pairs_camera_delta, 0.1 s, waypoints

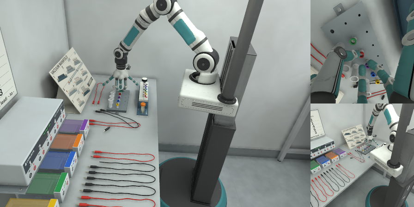R -230 -100 1539, -9 84 54, 17 55 -82, 25, tips 0 -21 147, 112 -36 129, 12 16 146, -12 16 146, -111 -36 131. Base. Camera 843, 9 -84 -53

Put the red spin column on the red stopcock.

position x=-7 y=+27 z=+11 rotation rx=+0.7 ry=-7.8 rz=-4.5 grip=-1 thumb thumb_x=+0 thumb_y=+0 thumb_z=+0 index index_x=+0 index_y=+0 index_z=+0 middle middle_x=+0 middle_y=+0 middle_z=+0 ring ring_x=+1 ring_y=-1 ring_z=-1 little little_x=-2 little_y=+0 little_z=-2 | base forward=+0 left=+0 turn_left=+0.0
